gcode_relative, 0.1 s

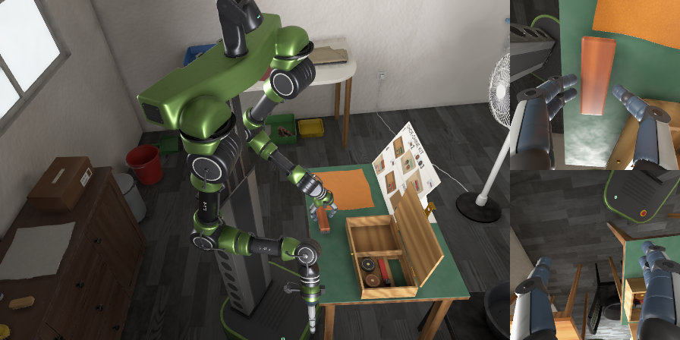R 352 -219 949, 0 0 -100, -50 87 0, 126, tips 0 -75 146, 12 74 147, -12 74 147. L 185 256 832, -1 0 -100, 82 57 -1, 52, tips 0 35 146, 12 -34 147, -12 -34 147. Base. Camera 617 -752 2151, -45 58 -67, 84 53 -11

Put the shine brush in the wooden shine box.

T2 G91 G1 X1.0 Y-0.5 Z-1.7 A0.0 B0.0 C0.0 S43.5
T2 M100 (thumb) 0.0 -2.6 0.0
T2 M100 (index) 0.0 2.3 0.0
T2 M100 (middle) 0.0 2.3 0.1
